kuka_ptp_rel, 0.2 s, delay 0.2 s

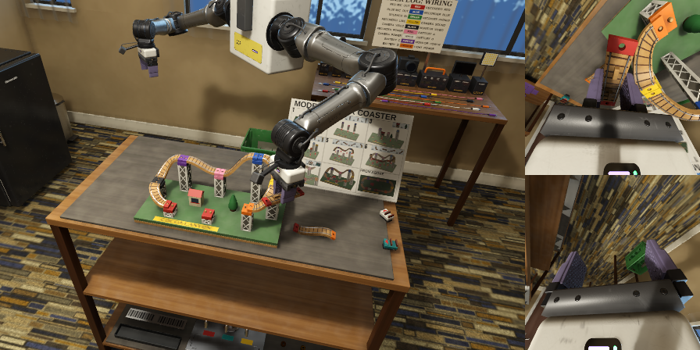R joints 35 66 -39 127 73 -100 50, 385 -339 207, 0 0 -100, 0 -100 0, 94. L joints 48 94 -67 93 91 -71 -5, 359 642 183, 0 0 -100, -8 -100 0, 29. Torso joints 420. Base. Camera 851 1215 782, -48 -66 -58, -83 55 6

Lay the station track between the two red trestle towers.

L: PTP_REL {A1 2.40, A2 -6.23, A3 0.47, A4 -0.72, A5 -3.36, A6 -3.45, A7 -2.43}
L: GRIP(0.0)
